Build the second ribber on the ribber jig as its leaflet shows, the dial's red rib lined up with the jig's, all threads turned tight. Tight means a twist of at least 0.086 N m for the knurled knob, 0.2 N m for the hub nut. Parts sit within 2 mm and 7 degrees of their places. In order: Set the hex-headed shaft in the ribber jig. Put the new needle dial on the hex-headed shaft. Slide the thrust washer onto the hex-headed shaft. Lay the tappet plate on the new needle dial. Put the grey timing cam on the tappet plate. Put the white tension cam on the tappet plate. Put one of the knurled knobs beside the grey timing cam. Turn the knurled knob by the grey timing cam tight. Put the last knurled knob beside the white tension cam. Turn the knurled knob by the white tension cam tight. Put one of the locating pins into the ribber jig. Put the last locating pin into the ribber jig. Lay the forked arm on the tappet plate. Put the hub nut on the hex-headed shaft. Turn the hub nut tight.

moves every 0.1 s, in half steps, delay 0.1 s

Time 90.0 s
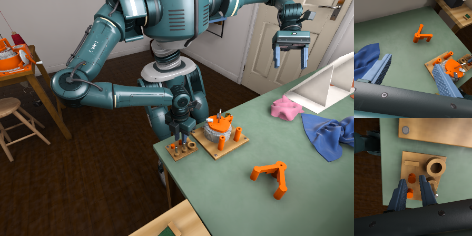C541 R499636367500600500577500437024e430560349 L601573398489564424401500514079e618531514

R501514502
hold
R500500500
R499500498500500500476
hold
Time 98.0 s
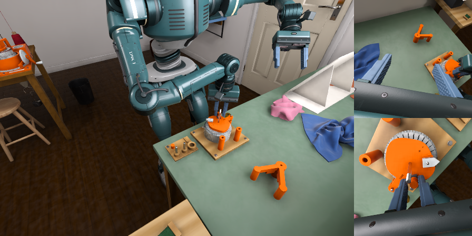C541 R540619388500600498400500509021e473575358 L601573398489564424401500514079e618530514

R500500500500386500500
R501500502500386500500
R500500500501388502500
R498500501503388501500
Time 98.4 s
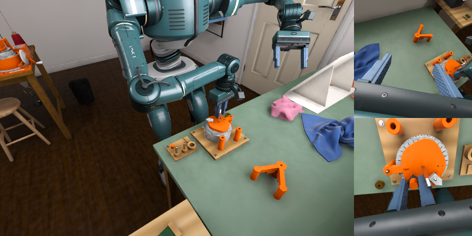C541 R540619388500600498428499431021e475567353 L601573398489564424401500514079e618530514

R500500500502386499500
R500500500500384500500
R500500500500386500500
R500500500502388499500
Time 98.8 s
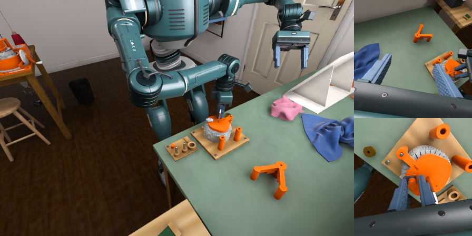C541 R540619388500600499505499400021e477560349 L601573398489564424401500514079e618530514

R498500501502386499500
R498500501500386500500
R500500500500384500500
R500498500500386500500
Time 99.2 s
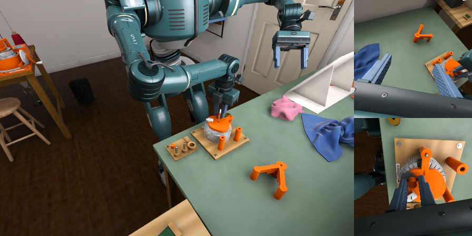C541 R540619388500600499579499438021e479554347 L601573398489564424401500514079e618530514

R500498500500386500500
R500500500500388500500
R500502500501388502500
R500500500501386502500
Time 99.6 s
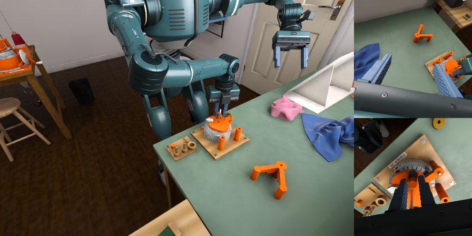C541 R540619388500600499598500519021e481548346 L601573398489564424401500514079e618530514

R500500500502386499500
R500500500502390499488
R500500500500424500500
R500500500500468500500
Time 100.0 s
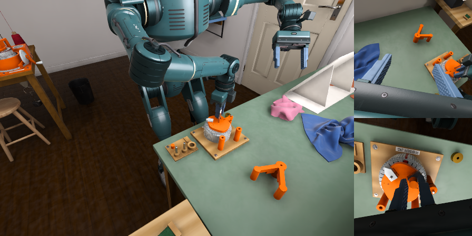C541 R540619388500600499551501586016e483543346 L601573398489564424401500514079e618530514

hold
R499500498500504500500
R500500500500540500495
R500500500498584501500
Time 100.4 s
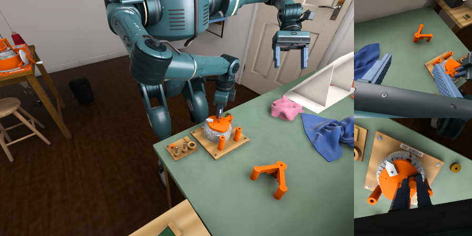C541 R540619388500600499539501592013e483542346 L601573398489564424401500514079e618530514

R500500500498608501500
R500500500500614500500
R500500500500616500500
R500498500500614500500
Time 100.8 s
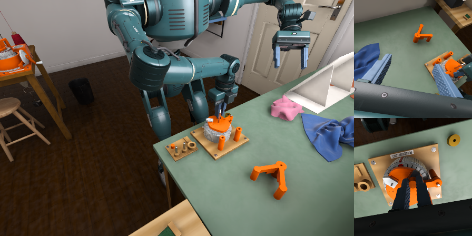C541 R540619388500600499591501542013e482546346 L601573398489564424401500514079e618530514

R502500499500614500500
R502500499498614501500
R500500500498614501500
R502500499499614498500
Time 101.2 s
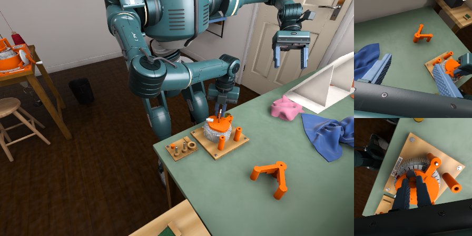C541 R540619388499600500595500469013e480552347 L601573398489564424401500514079e618530514

R502500499499614498500
R502498499499614498500
R502498499499614498500
R503500501500614500500
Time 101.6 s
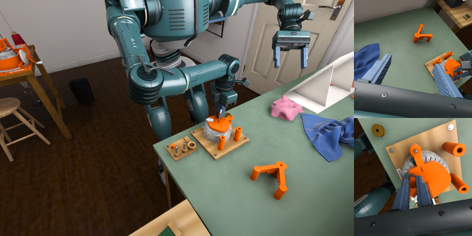C541 R540619388500600499530500405013e477558349 L601573398489564424401500514079e618530514

R503500498500614500500
R503500498497614499500
R503500498497616499500
R503498498499614498500
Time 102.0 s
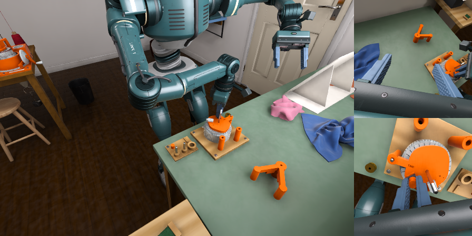C541 R540619388499600500457499410013e475565352 L601573398489564424401500514079e618530514

R503498498499614498500
R503500498499616498500
R503500498497614499500
R503498498500612500500
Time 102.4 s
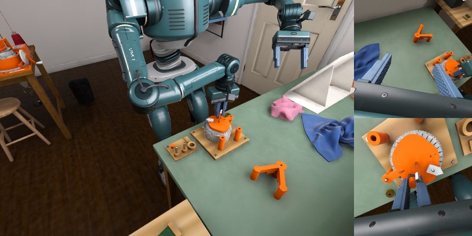C541 R540619388500600499401499484013e473572356 L601573398489564424401500514079e618530514

R503498498500576500500
R502500496499532498500
hold
hold
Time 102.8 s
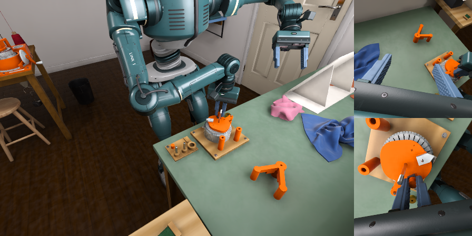C541 R540619388499600500408499539013e472578360 L601573398489564424401500514079e618530514

R500500500500500500500
hold
hold
hold
R500500500500498500510
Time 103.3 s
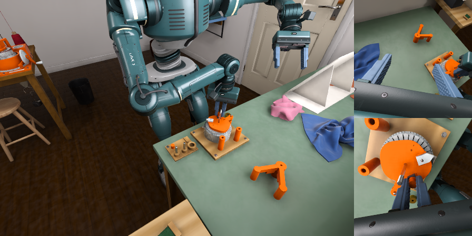C541 R540620388499600500408500540013e472578360 L601573398489564424401500514079e618530514

R500500500500500500508
R500500500500500500500
hold
R500500500500488500500
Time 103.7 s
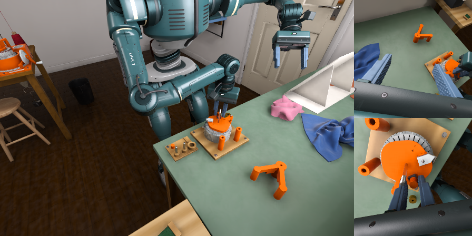C541 R540620388500600500408500540021e472578360 L601573398489564424401500514079e618530514

R502500499497446499500
R503500498497406499500
R502500499500390500500
R500500500500386500500
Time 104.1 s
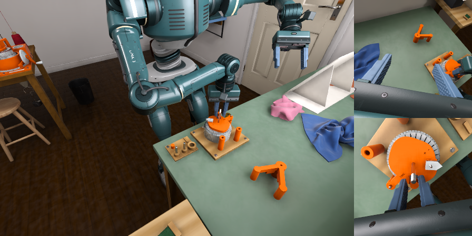C541 R540619388500600498400500493021e473574357 L601573398489564424401500514079e618530514

R500500500500384500500
R498500501500386500500
R500500500502388499500
R500500500503386501500
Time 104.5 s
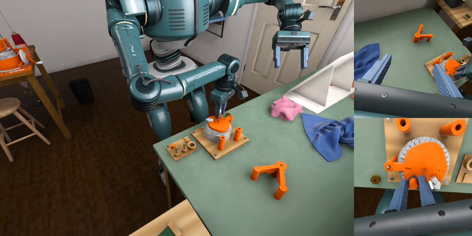C541 R540620388500600498441499420021e475566352 L601573398489564424401500514079e618530514

R500500500500388500500
R500500500500386500500
R498500501500386500500
R498500501500386500500
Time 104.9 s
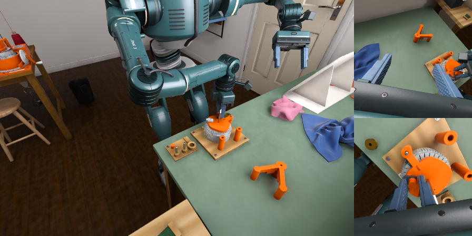C541 R540620388500600499522499402021e477559349 L601573398489564424401500514079e618530514

R500500500502386499500
R500498500502386499500
R500500500500386500500
R500500500500384500500
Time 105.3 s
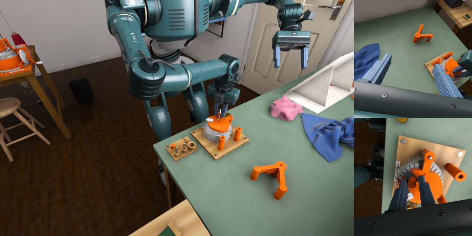C541 R540619388500600499588499452021e479553347 L601573398489564424401500514079e618530514

R500500500500386500500
R500500500500386500500
R500500500501386502500
R500500500501388502500
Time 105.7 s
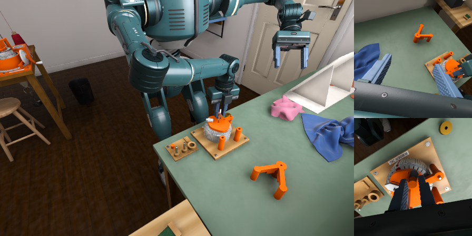C541 R540619388500600499597500526021e481547346 L601573398489564424401500514079e618530514

R500500500502386499500
R498500501502396499487
R500500500500436500500
hold
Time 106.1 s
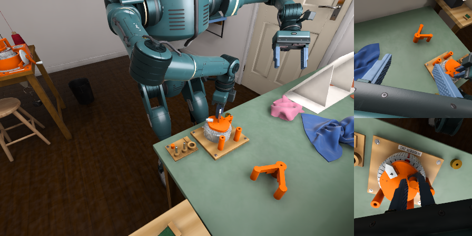C541 R540619388500600499542501591016e483542346 L601573398489564424401500514079e618530514

hold
R499500498500512500500
R500500500500552500500
R500500500500594500500
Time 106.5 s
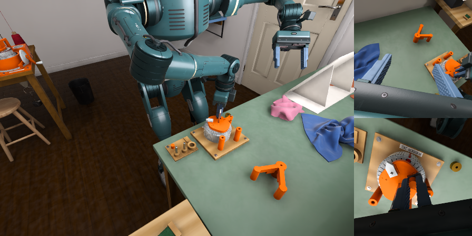C541 R540619388500600499546501589013e483542346 L601573398489564424401500514079e618530514

R500500500498612501500
R500500500498614501500
R500500500500614500500
R502498499499614498500
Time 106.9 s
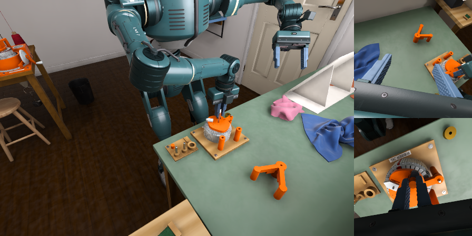C541 R540620388499600499596501527013e482546346 L601573398489564424401500514079e618530514

R500500500500614500500
R502500499500614500500
R502500499500614500500
R502500499498614501500
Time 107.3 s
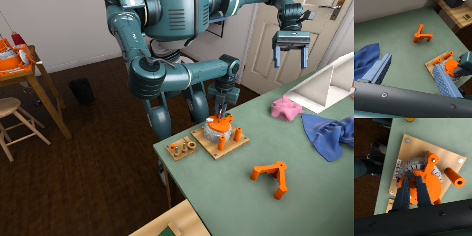C541 R540620388500600500583500444013e479552347 L601573398489564424401500514079e618530514

R502500499497614499500
R502500499497614499500
R502498499499614498500
R502498499499616498500
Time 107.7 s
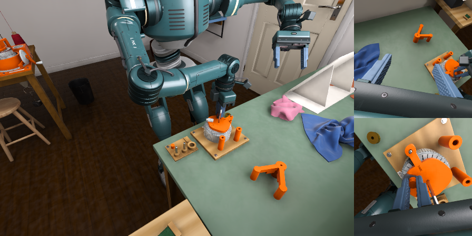C541 R540620388499600499513499401013e477558349 L601573398489564424401500514079e618530514

R502500499500614500500
R503500498500614500500
R503500498499614498500
R503500498497616499500
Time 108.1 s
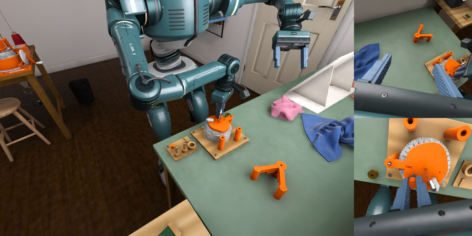C541 R540620388499600500433499426013e475565352 L601573398489564424401500514079e618530514

R503500498497612499500
R503498498499614498500
R503498498499614498500
R503498498499602498500
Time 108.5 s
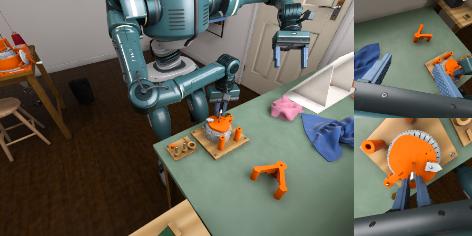C541 R540620388499600499400499502013e473573356 L601573398489564424401500514079e618530514

R503500498499562498500
R503500498499522498500
hold
hold
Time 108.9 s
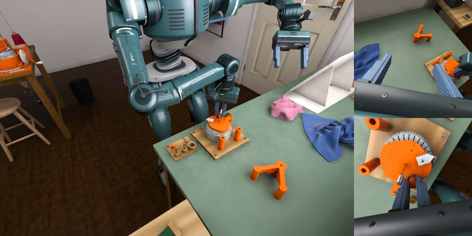C541 R540620388499600499408500539013e472577359 L601573398489564424401500514079e618530514

R500500500500500500500
hold
hold
hold
R500500500500498500510
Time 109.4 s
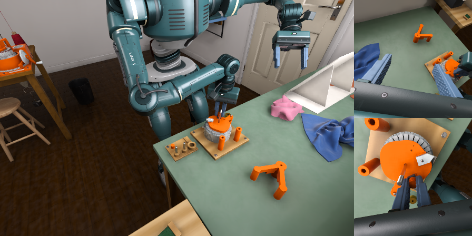C541 R540620388499600499408500540013e472577359 L601573398489564424401500514079e618530514

R500500500500500500508
R500500500500500500500
hold
R500500500500494500500
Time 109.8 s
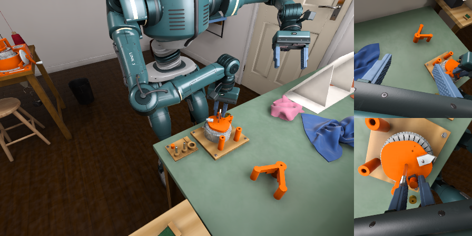C541 R540620388499600499408500540021e472577359 L601573398489564424401500514079e618530514

R502500499499456498500
R502500499499412498500
R502500499500390500500
R500500500500386500500
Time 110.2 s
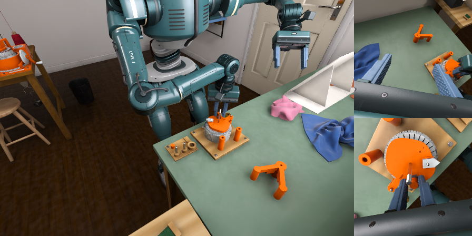C541 R540620388500600499400500507021e473574357 L601573398489564424401500514079e618530514

R500500500500386500500
R500500500500388500500
R500500500500388500500
R500500500500386500500
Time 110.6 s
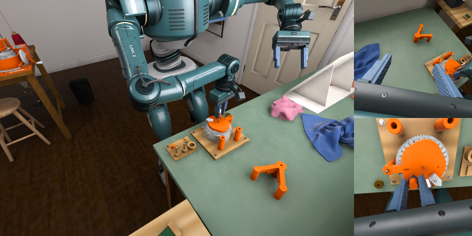C541 R540620388500600499429499429021e475566352 L601573398489564424401500514079e618530514

R500500500500386500500
R500500500500386500500
R498500501502386499500
R498500501503386501500
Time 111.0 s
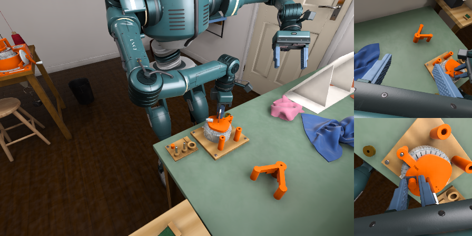C541 R540620388500600498507498400021e477559349 L601573398489564424401500514079e618530514

R500500500500384500500
R500500500500386500500
R500500500500388500500
R500500500500386500500
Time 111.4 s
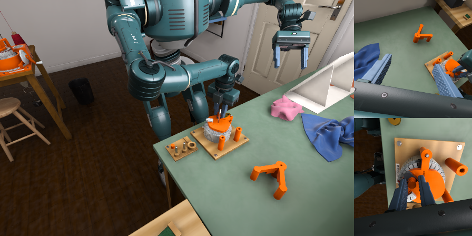C541 R540620388500600499580499439021e479553347 L601573398489564424401500514079e618530514

R500500500500386500500
R500498500503384501500
R500500500501386502500
R500500500500386500500
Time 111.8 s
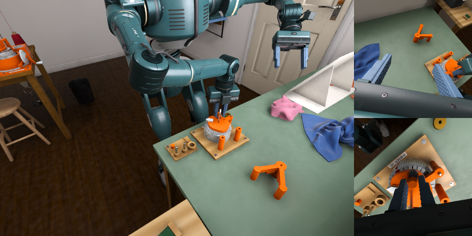C541 R540619388500600499598500520021e481547346 L601573398489564424401500514079e618530514

R500500500502384499500
R498500501500390500487
R500500500500430500500
R500500500500472500500
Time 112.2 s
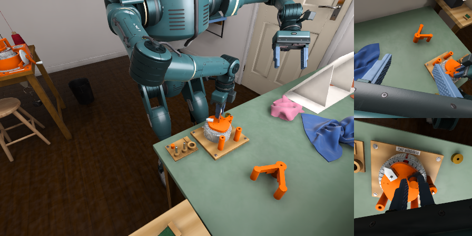C541 R540620388500600499550501587015e483542346 L601573398489564424401500514079e618530514

hold
R500500500500506500500
R500500500500544500500
R500500500500588500500
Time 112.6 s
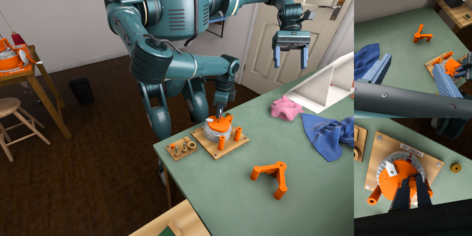C541 R540620388500600499540501592014e484542346 L601573398489564424401500514079e618530514

R500500500500610500500
R500500500500612500500
R500500500498614501500
R500500500498614501500
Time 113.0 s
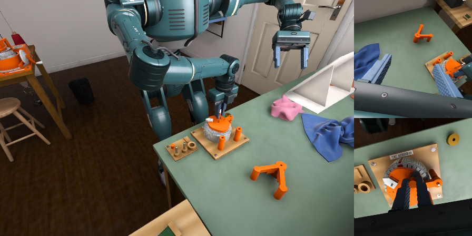C541 R540620388500600499591500540014e482546346 L601573398489564424401500514079e618530514

R502500499500616500500
R502498499500614500500
R502498499500612500500
R502500499499614498500
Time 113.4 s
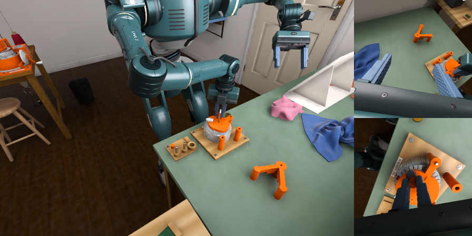C541 R540620388499600500591500458014e480552347 L601573398489564424401500514079e618530514

R502500499497614499500
R502500499498614501500
R503500501500614500500
R502500499499612498500
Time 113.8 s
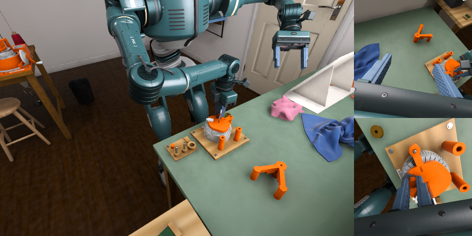C541 R540620388499600499527500404014e478558349 L601573398489564424401500514079e618530514

R503500498499614498500
R503500498497616499500
R503500498497614499500
R503500498499614498504
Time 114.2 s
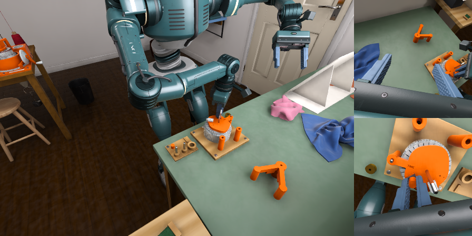C541 R540620388499600499445499416013e476565351 L601573398489564424401500514079e618530514

R503500498499614498500
R503500498499614498500
R503500498499616498500
R503500498499608498500
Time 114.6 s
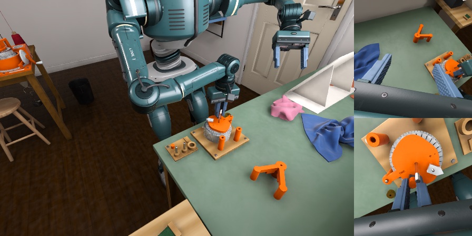C541 R540620388499600499401499487013e474572356 L601573398489564424401500514079e618530514

R503500498499570498500
hold
hold
R503500498500500500500
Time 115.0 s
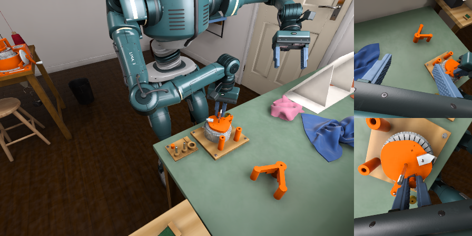C541 R540620388499600499408500539013e473577359 L601573398489564424401500514079e618530514

hold
hold
R500500500500500500500
hold
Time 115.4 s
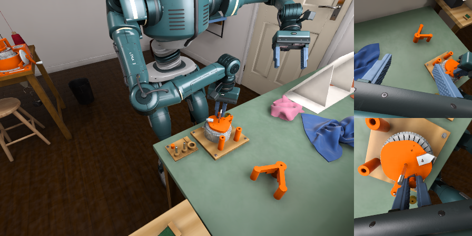C541 R540620388498600499408499540013e473577359 L601573398489564424401500514079e618530514

hold
hold
R500500500500498500510
R500500500500500500508
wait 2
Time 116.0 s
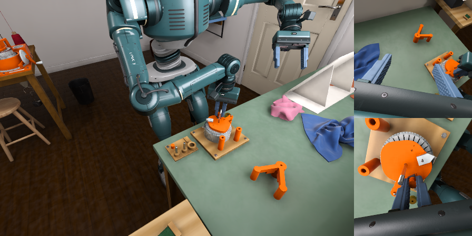C541 R540620388498600499408499540013e473577359 L601573398489564424401500514079e618530514

hold
hold
R500500500500498500500
R502500499499464498500
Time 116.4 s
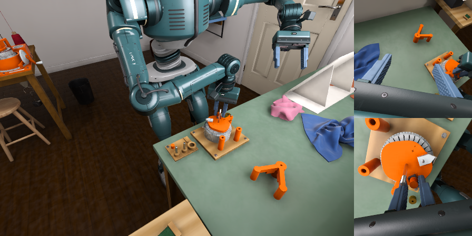C541 R540620388498600499408499540021e473577359 L601573398489564424401500514079e618530514

R502500499501418497500
R502500499501392497500
R500500500500388500500
R500500500500386500500
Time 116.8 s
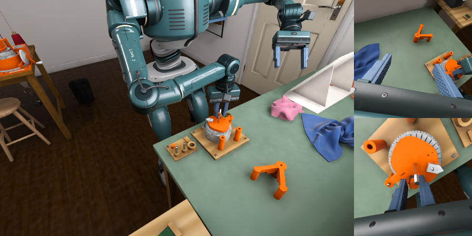C541 R540620388500600499402500480021e473572356 L601573398489564424401500514079e618530514

R500500500500386500500
R500500500500386500500
R498500501500386500500
R500500500502384499500
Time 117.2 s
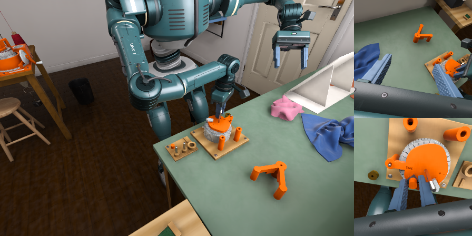C541 R540620388500600499451499413021e476565352 L601573398489564424401500514079e618530514

R500500500502386499500
R500502500500388500500
R498500501500386500500
R500500500500386500500
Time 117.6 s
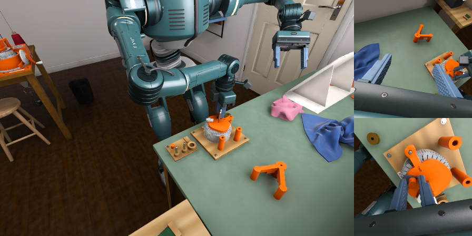C541 R540620388500600499534499406021e477558349 L601573398489564424401500514079e618530514

R500500500500386500500
R500500500500386500500
R500500500501384502500
R500500500503386501500
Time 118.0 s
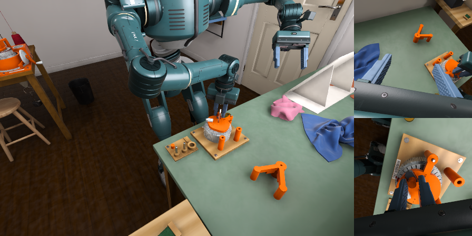C541 R540620388500600499593500464021e480551347 L601573398489564424401500514079e618530514

R500500500502388499500
R498500501500386500500
R498500501500384500500
R500500500500386500500
